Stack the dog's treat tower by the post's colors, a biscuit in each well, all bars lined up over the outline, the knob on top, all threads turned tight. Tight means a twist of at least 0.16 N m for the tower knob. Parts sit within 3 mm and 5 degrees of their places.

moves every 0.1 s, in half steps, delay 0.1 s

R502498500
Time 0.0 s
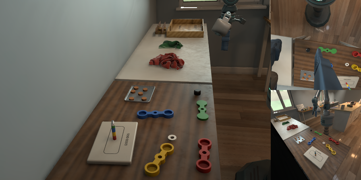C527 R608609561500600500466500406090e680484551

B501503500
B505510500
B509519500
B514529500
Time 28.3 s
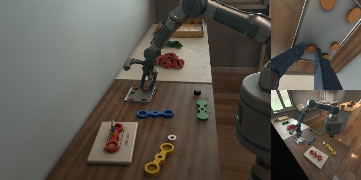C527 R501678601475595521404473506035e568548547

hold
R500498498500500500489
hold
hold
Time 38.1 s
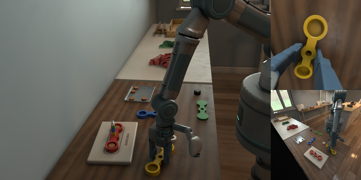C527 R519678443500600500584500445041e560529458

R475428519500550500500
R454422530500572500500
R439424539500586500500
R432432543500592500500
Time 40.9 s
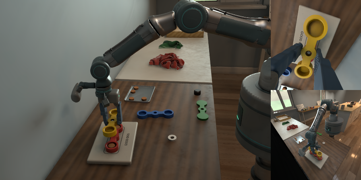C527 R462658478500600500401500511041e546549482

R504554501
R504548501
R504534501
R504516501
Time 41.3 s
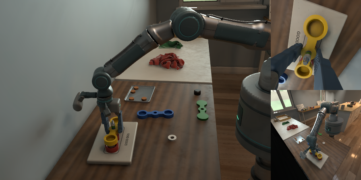C527 R462670478500600500401500511041e544556482

hold
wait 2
R504496501500500500510
R504496501500500500506
hold
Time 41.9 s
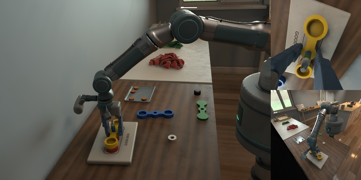C527 R462671477500600500401500511041e544556482

hold
R501490502
R500478502
R500466510500502502500
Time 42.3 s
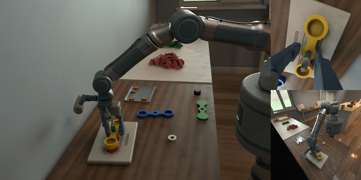C527 R462670478500600500401500511047e544556482

R504458526501506502500
R512460554501516504500
R517470584500524508500
R522482606500530508500
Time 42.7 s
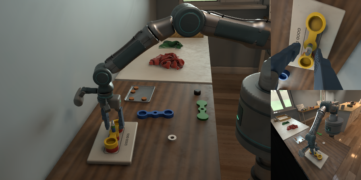C527 R463663485497600501402497519047e547547488

R522488612500532508500
R522492612500532508500
R522494612500530508500
R522496612502530509500
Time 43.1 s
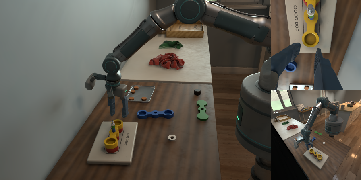C527 R468661512490600502410491543047e550540500

R522498612502532509500
R523498610502532509500
R522498612502532511500
R522500612502532511500
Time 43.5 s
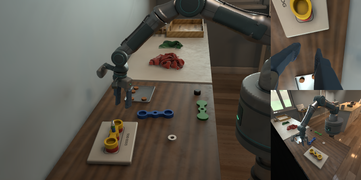C527 R472661535484599505424485563047e554538512

R524502613502530509500
R525504611502530509500
R523504610502532509500
R522504612504532509500
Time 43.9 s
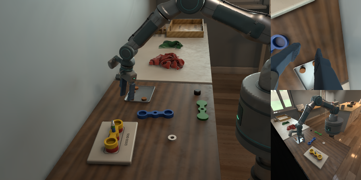C527 R476662559480597510441480578047e558539524

R522506612504530509500
R523508610503530511500
R523512608502532511500
R520514604502530509500
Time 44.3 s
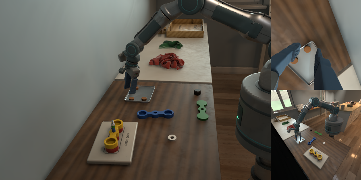C527 R481665583476596516462475589047e561544535

R520520595502526509500
R516524572502520507500
R510530537503512505500
R503524511
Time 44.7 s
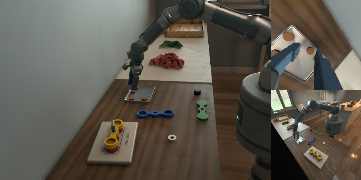C527 R484670599474594520477474594047e563551543

R502512500502502500500
hold
hold
hold
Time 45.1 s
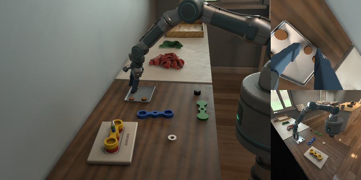C527 R484672599474594521478473594047e563553543

hold
R501496496
R499496494
R499496494
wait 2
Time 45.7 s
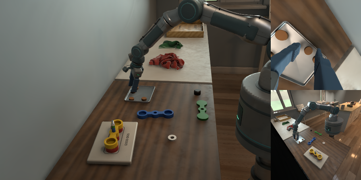C527 R483672599474594521478473594047e563553543

R501510496500500500488
R499522494
R499528494500500502500
R500522498500500502500
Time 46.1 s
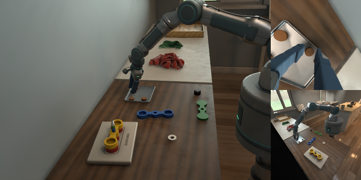C527 R483677598473594521478473594035e562556543

R502512499
hold
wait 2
R502498499500500500489
hold
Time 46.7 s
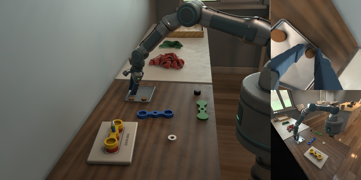C527 R483678598474594520478473594035e561557543

hold
hold
hold
hold
R501496496
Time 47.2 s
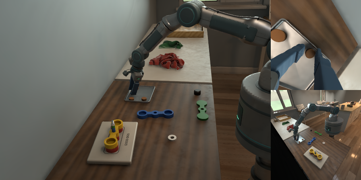C527 R483678599474594520478474594028e562557544

hold
R501488496
R501472496500498500496
R500456484502490499500
